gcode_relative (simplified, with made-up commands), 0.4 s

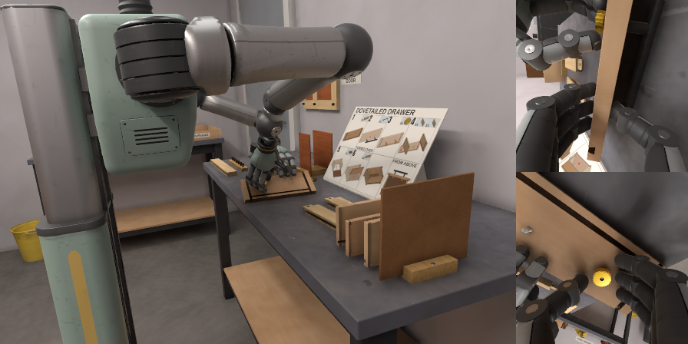R 381 255 860, 6 55 -83, -83 -44 -35, 30, tips 0 -25 145, 23 23 147, 0 23 147, -23 23 147. L 476 287 854, -8 -88 -47, -1 47 -88, 12, tips 0 15 144, 23 -14 146, 0 -15 146, -23 -16 145. Base. Camera 41 -772 1141, 29 93 -22, 95 -32 -7

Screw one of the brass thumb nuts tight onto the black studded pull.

T1 G91 G1 X0.3 Y-0.5 Z-0.4 A-12.0 B-23.1 C42.5 S31.1
T2 G91 G1 X0.0 Y0.0 Z0.0 A0.0 B0.0 C0.0 S0.0
